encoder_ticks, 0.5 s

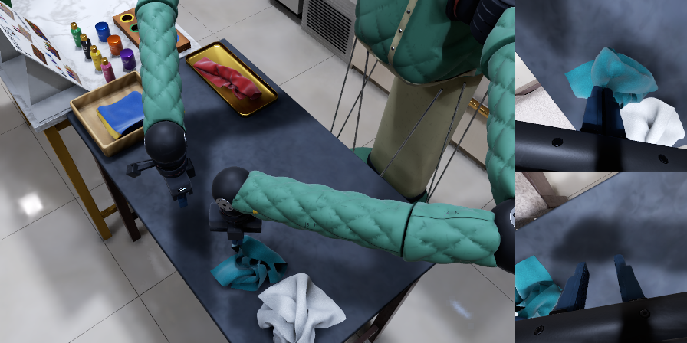R joints 88 16 -101 83 -91 78 73, 831 80 133, -1 -1 -100, -10 -99 1, 33. L joints 89 49 -105 104 85 -75 -66, 765 246 120, 0 0 -100, -84 54 0, 1. Torso joints 732. Base. Camera 992 712 1104, -30 -50 -81, -86 51 0
3045,2233,899,2997,1012,2939,2883,33,3065,2600,852,3235,3014,1197,1298,1,732,0,0,2048

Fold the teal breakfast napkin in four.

3023,2142,899,2915,1003,2929,2770,33,3106,2667,857,3318,3031,1162,1488,0,731,0,0,2048
